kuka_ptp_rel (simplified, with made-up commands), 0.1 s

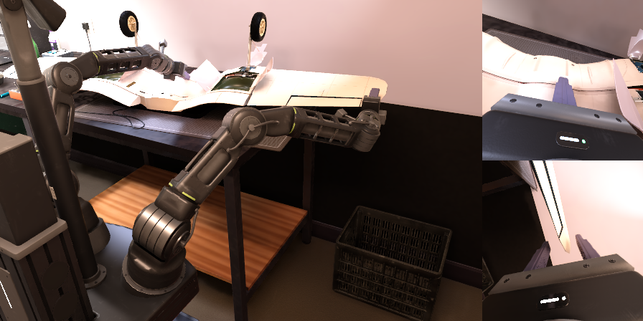R joints -2 45 -56 67 -55 -58 -23, 789 -463 745, 98 19 0, 0 -1 100, 62. L joints 0 26 4 74 -48 27 31, 786 287 735, 84 11 -53, 12 -99 0, 0. Torso joints 314. Camera -498 -796 1249, 73 48 -48, 53 -85 -5

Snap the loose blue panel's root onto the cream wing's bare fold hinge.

R: PTP_REL {A1 -0.88, A2 -1.97, A3 -0.54, A4 3.27, A5 -0.53, A6 -1.22, A7 -1.49}
L: PTP_REL {A1 -0.30, A2 -1.42, A3 0.14, A4 0.90, A5 0.14, A6 0.65, A7 -0.03}
